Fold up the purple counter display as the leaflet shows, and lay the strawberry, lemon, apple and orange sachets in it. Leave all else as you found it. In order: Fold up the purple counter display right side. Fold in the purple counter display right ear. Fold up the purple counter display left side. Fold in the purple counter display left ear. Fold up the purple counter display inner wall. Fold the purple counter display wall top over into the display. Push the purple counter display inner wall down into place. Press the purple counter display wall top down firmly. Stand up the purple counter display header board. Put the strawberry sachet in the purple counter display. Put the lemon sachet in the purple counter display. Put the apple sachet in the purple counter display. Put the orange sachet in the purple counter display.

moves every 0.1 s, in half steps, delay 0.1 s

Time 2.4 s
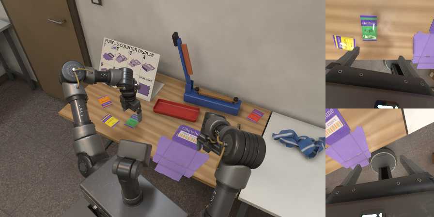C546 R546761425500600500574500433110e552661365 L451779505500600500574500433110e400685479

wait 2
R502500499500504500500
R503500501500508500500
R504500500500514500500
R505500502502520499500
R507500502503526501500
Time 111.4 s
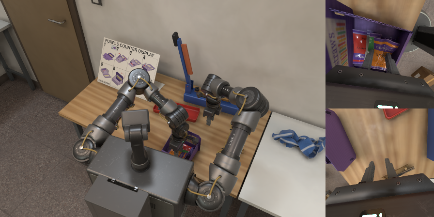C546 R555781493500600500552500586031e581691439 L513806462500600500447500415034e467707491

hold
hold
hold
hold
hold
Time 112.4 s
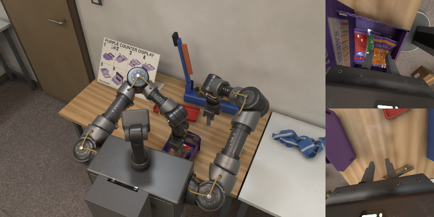C546 R555781493500600500552500586031e581691439 L512800462500600499447500415030e464701491

L434422535
L413444548e398454524
L401464554e388466527
L397472556
L404476551
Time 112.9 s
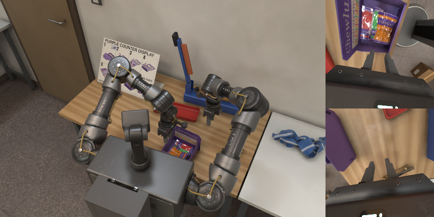C546 R555781493500600500552500586031e581691439 L495785472500600500447500415030e440691496

L411480546501500502500
L426484541
L441486531
L467490519
L486496508
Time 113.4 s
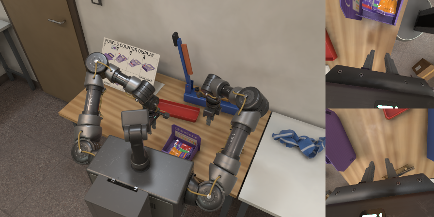C546 R555781493500600500552500586031e581691439 L476781481500600500447500415030e420690499

hold
hold
hold
hold
hold
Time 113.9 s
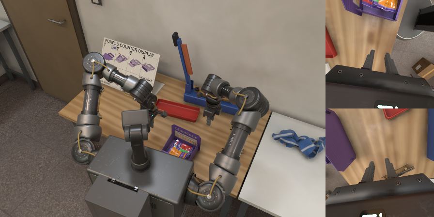C546 R555781493500600500552500586031e581691439 L475780482500600500447500415030e420690499

hold
hold
hold
hold
hold
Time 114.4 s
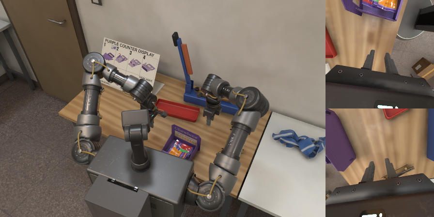C546 R555781493500600500552500586031e581691439 L475780482500600500447500415030e420690499

hold
hold
hold
hold
hold
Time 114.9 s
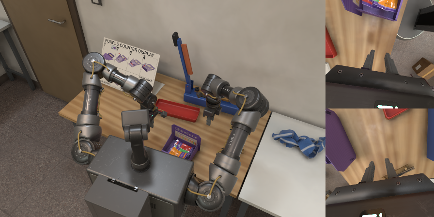C546 R555780493500600500552500586031e581691439 L475780482500600500447500415030e420690499

done
